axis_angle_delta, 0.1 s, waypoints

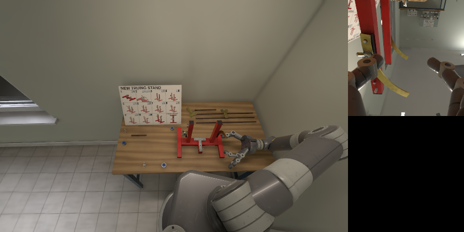R 417 -55 150, -21 98 -1, -98 -21 1, 76, tips 0 -52 176, 30 123 159, 0 48 178, -30 125 157. Base. Camera 9 172 981, 54 12 -83, 22 -98 0

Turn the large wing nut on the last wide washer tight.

position: 1.0 0.2 1.0; rotation: 0.47 -0.86 0.19 1.1; gripper: 7.3; thumb: 0.0 0.3 0.0; index: 0.0 0.2 -0.2; middle: 0.0 0.0 0.0; ring: 0.0 -0.1 0.1
